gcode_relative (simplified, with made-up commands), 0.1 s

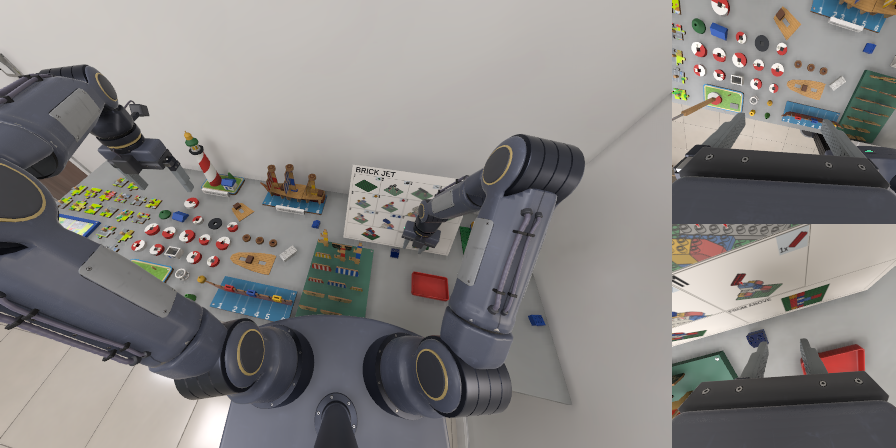R 453 -255 74, 0 -1 -100, -33 -94 1, 46. L 415 455 397, 0 0 -100, 0 -100 0, 110. Base. Camera 44 5 806, 56 3 -83, 6 -100 0

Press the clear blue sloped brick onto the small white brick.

T1 G91 G1 X2.4 Y14.9 Z-3.1 A0.0 B0.1 C2.7 S45.5
T2 G91 G1 X0.0 Y0.4 Z-0.2
